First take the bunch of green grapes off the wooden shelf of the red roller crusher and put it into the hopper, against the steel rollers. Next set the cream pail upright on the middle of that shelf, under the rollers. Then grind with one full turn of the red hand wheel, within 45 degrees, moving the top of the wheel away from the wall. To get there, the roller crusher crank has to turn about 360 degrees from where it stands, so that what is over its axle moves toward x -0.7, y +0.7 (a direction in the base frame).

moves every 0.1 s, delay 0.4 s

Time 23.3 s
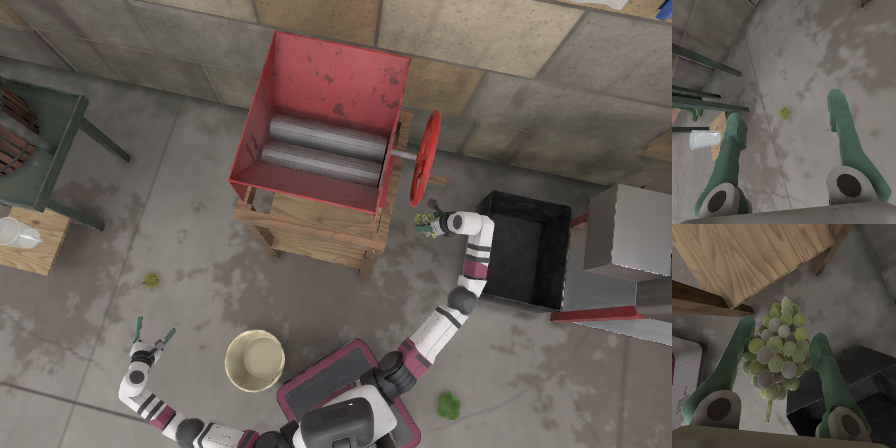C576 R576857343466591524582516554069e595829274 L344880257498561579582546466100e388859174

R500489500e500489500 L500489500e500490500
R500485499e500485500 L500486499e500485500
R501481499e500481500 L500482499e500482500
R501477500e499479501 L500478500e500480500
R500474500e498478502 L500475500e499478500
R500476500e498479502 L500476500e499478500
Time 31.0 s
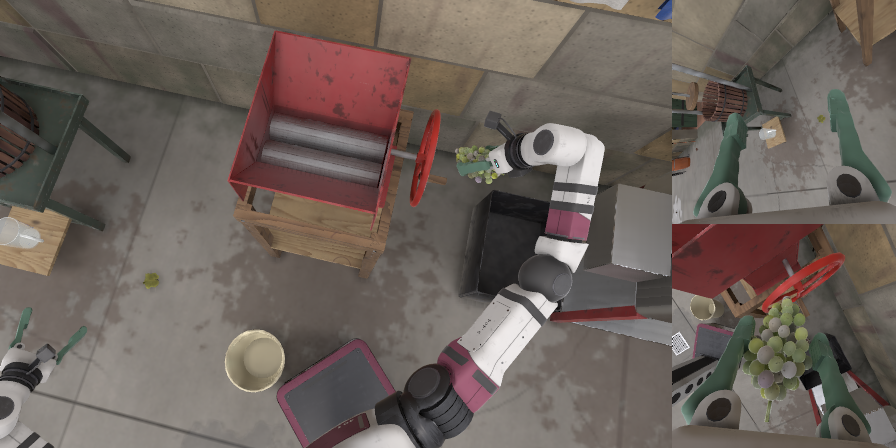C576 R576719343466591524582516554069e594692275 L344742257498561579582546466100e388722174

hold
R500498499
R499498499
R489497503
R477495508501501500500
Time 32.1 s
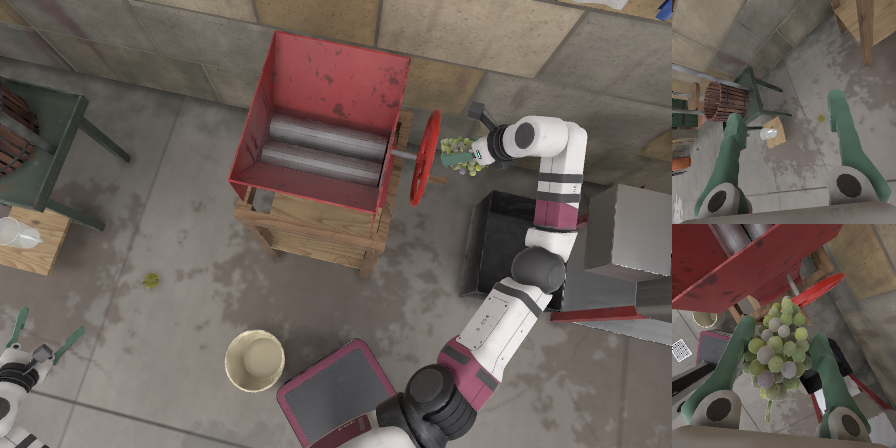C576 R564716347466590527584516552069e590691278 L344740257498561579582546466100e388719174

R451503515502506499500
R452509514502506498500
R455516513502507498500
R458523512501507497500
R464532511500508497500
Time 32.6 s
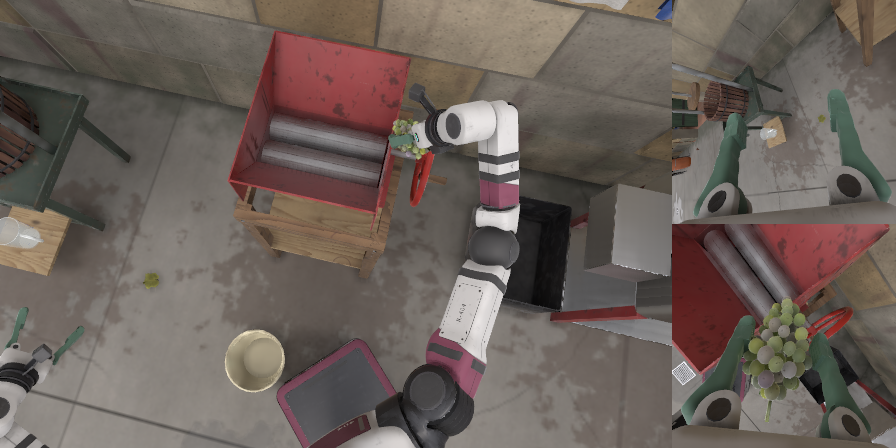C576 R536715357471589534589513544069e573695289 L344740257498562579582546466100e388719174

R471539509500508497500
R480545507500507496500
R487549506499507496500
R493547505499506497500
R498542505499504498500
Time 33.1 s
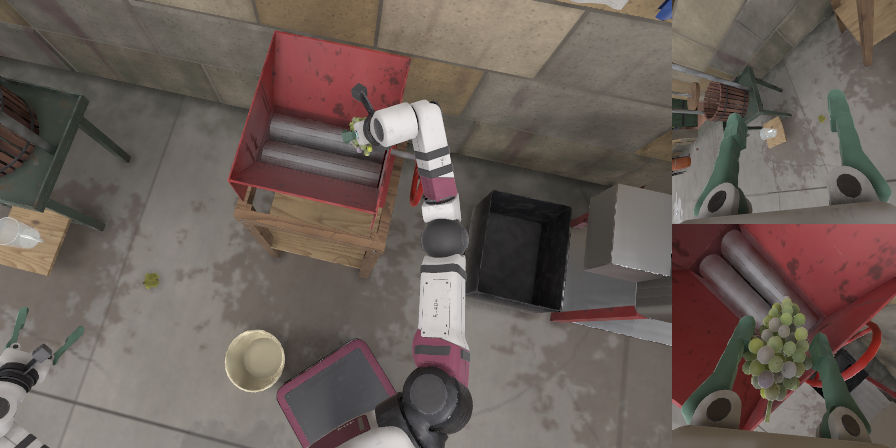C576 R513728363481590538595507531069e552702295 L344740257498562579582546466100e388719174

R500534504
R501525504
R502514502
hold
hold
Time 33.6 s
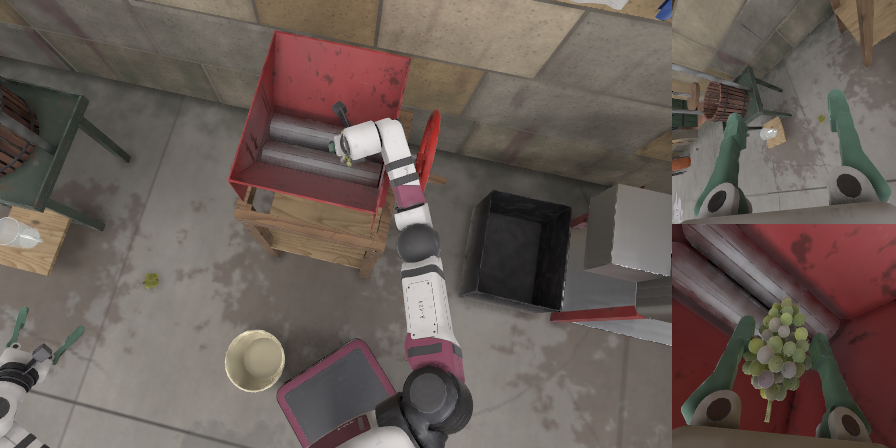C576 R507752367491592538598501520069e541710293 L344740257498562579582546466100e388719174

R501499500
hold
hold
hold
R500500500
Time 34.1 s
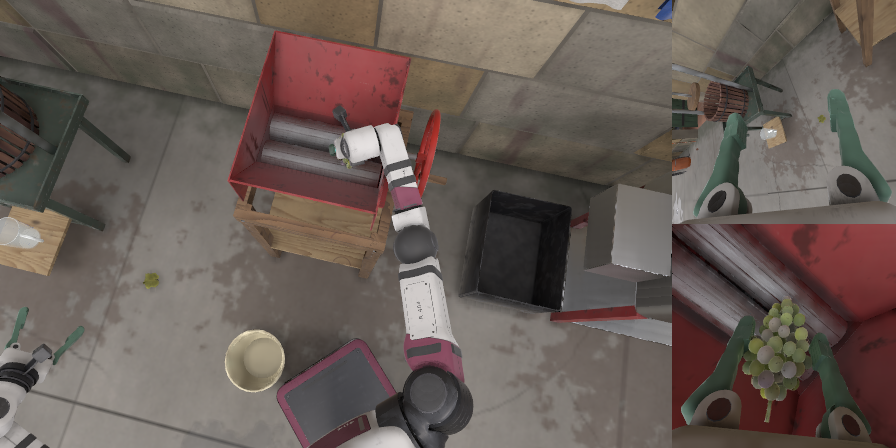C576 R507758368491592538598501521069e540711293 L344740257498561579582546466100e388719174

R500503500
R499504500
R500504501
R500504501
R500503500
R500503500
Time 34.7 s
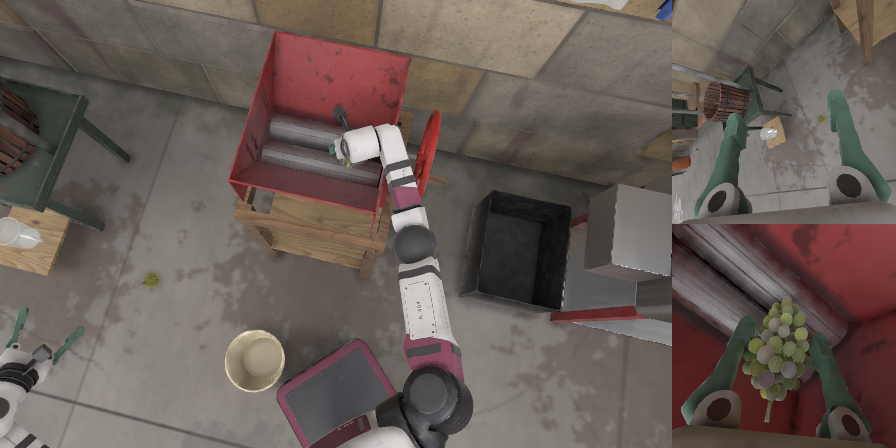C576 R507759368491592538598501521069e539711293 L344740257498561579582546466100e388719174

R500504500
R499504501
R500505501
R500505501
R500501501
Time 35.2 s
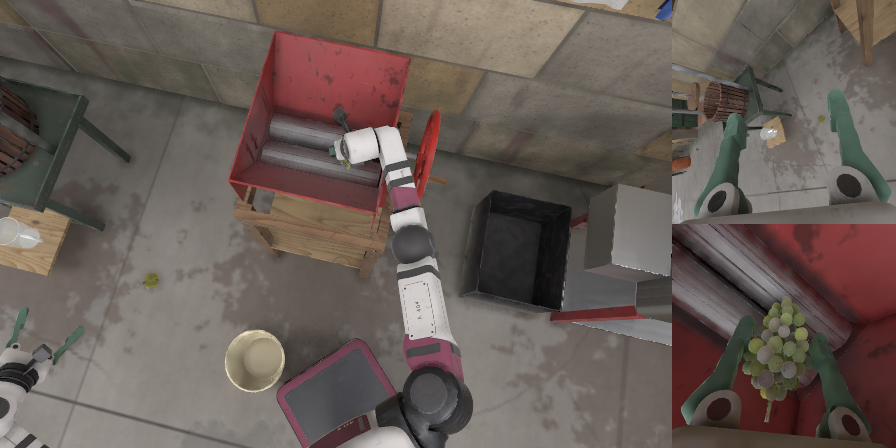C576 R507762368491592538598501520069e539711293 L344740257498561579582546466100e388719174

hold
hold
hold
hold
hold
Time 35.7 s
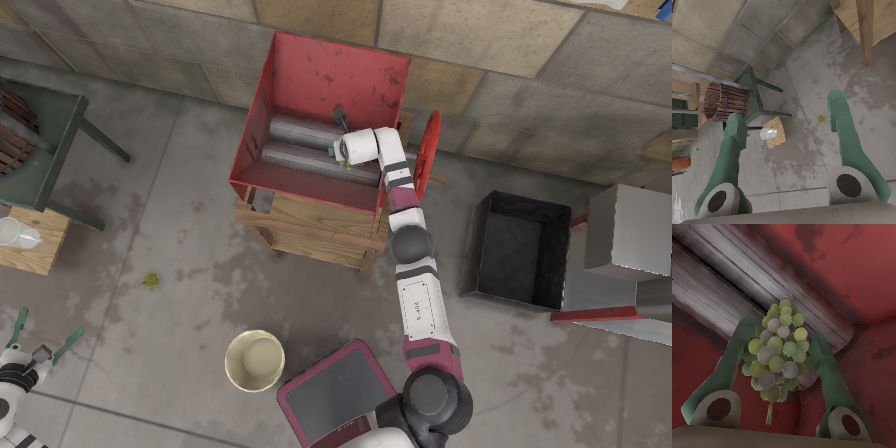C576 R506762369490592538598502521069e538710293 L344740257498561579582546466100e388719174

hold
R501502499
R501504499
R501505499
R500506499
R500507500
R500508500
hold
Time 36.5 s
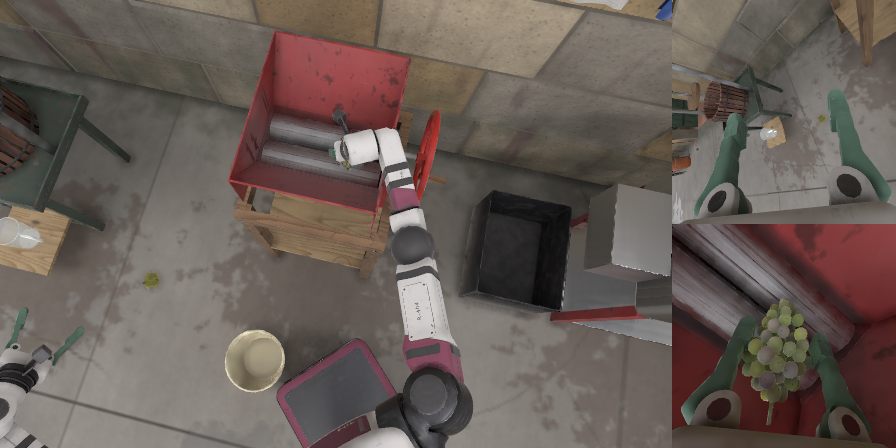C576 R507763368490592538598502521069e538711293 L344740256498561579582546466100e388719174

R500503500
hold
hold
R500501501500500499524
hold
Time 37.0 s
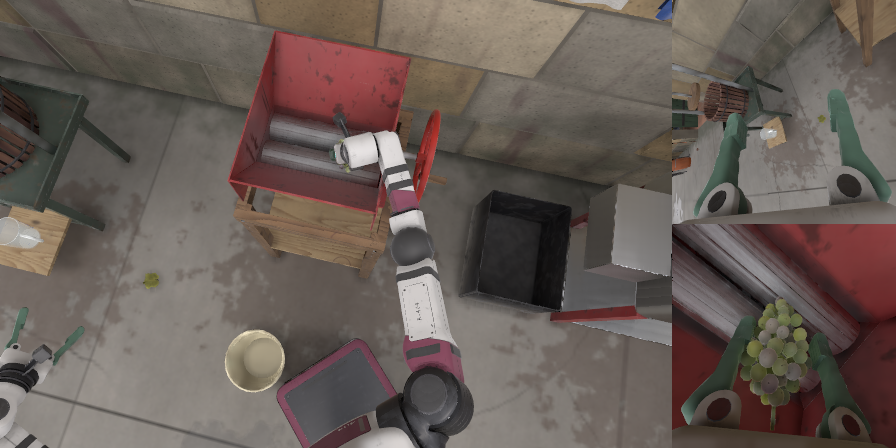C576 R507765368491592538598502521068e538712292 L344740257498561579582546466100e388719174

hold
hold
hold
hold
R500499499
hold
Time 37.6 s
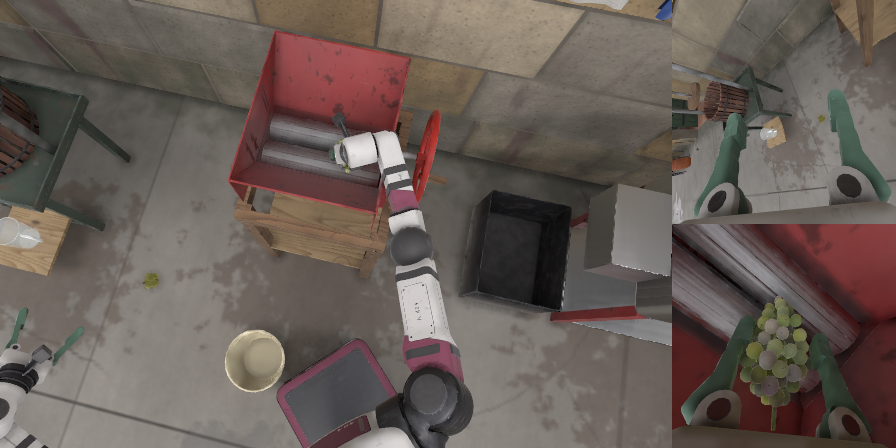C576 R507766368491592538598501521072e538712293 L344740256498561579582546466100e388719174

R501496499 L502502499500500499500
R502482494 L507510494500499496500
R504468489 L512519489499497493500
R503456487 L517526484499496491500
R503449488501500500500 L521531481499496489500
